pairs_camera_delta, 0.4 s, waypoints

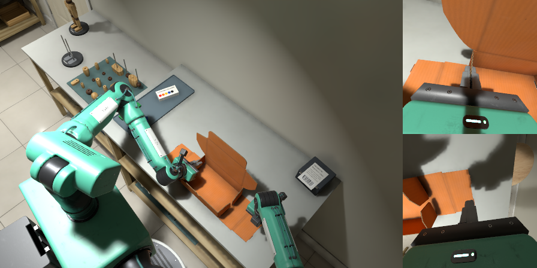R 220 351 1328, -3 57 82, 71 59 -39, 0. L -13 131 1512, 58 -16 80, 70 60 -39, 2. Base. Camera 1380, 0 -55 -83

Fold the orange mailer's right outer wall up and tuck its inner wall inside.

R: position x=+18 y=+26 z=+10 rotation rx=+0.5 ry=+0.8 rz=-0.5 | L: position x=-1 y=+5 z=+7 rotation rx=+1.1 ry=+0.4 rz=-0.6 grip=-2 | base forward=+0 left=+0 turn_left=+0.0
